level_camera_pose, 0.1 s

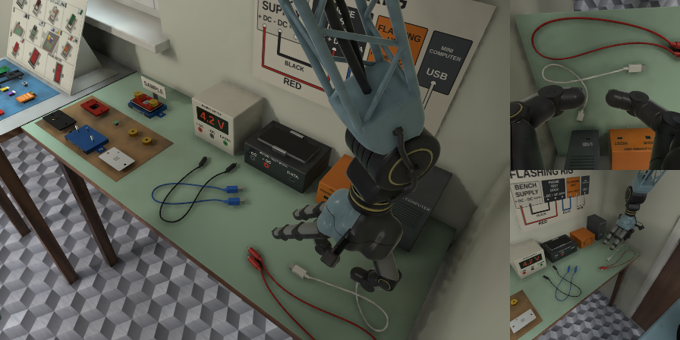R 170 551 332, 0 100 0, -73 0 68, 24, tips 0 -24 158, 30 125 157, 0 23 160, -30 125 157. Camera 676, 2 69 72, 100 -3 0
R542638333500600500427500568024t500500500i500500500m500500500r500500500

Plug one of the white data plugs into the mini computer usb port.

R544638334500600500427500568025t500498500r500500501
